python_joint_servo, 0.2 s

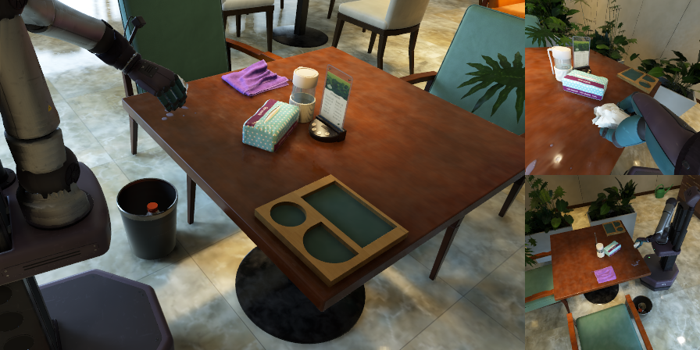R joints -50 -3 4 123 123 -69 -35, 389 165 857, 44 10 -89, 51 -85 15, 8, tips 23 32 126, 21 58 125, 4 52 122, -12 48 117, -25 52 107. Torso joints 427. Base. Camera 86 -814 1402, 40 68 -61, 88 -46 7
arm.servo_j([-0.866, -0.052, 0.070, 2.141, 2.155, -1.212, -0.608])
arm.gripper.move(0.008)
arm.move_thumb(0.023, 0.032, 0.126)
arm.move_index(0.021, 0.058, 0.125)
arm.move_middle(0.004, 0.052, 0.122)
arm.move_ring(-0.012, 0.048, 0.117)
arm.move_little(-0.025, 0.052, 0.107)
torso.move(0.427)
base.move(0.000, 0.000, 0.000)

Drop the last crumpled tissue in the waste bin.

arm.servo_j([-0.972, -0.010, 0.188, 2.129, 2.234, -1.303, -0.514])
arm.gripper.move(0.000)
arm.move_thumb(0.022, 0.042, 0.123)
arm.move_index(0.021, 0.048, 0.121)
arm.move_middle(0.005, 0.048, 0.120)
arm.move_ring(-0.012, 0.047, 0.116)
